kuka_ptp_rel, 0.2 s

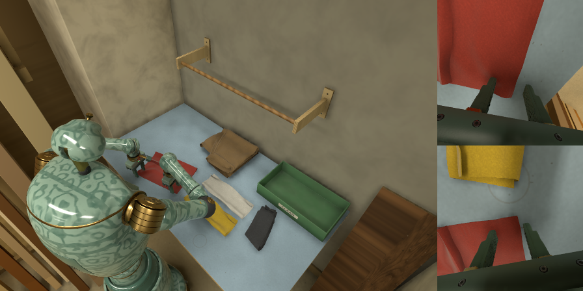R joints 50 20 -65 106 98 -133 30, 391 -62 26, 0 -1 -100, -100 1 0, 44. L joints 63 43 -80 115 97 -107 14, 394 177 26, 0 1 -100, -100 0 0, 47. Torso joints 350. Base. Camera -227 -674 1158, 62 34 -70, 46 -89 -2

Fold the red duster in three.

R: PTP_REL {A1 -0.18, A2 0.04, A3 -0.02, A4 0.03, A5 -0.26, A6 0.15, A7 -0.13}
L: PTP_REL {A1 -0.15, A2 0.06, A3 0.00, A4 -0.03, A5 -0.19, A6 0.13, A7 -0.14}
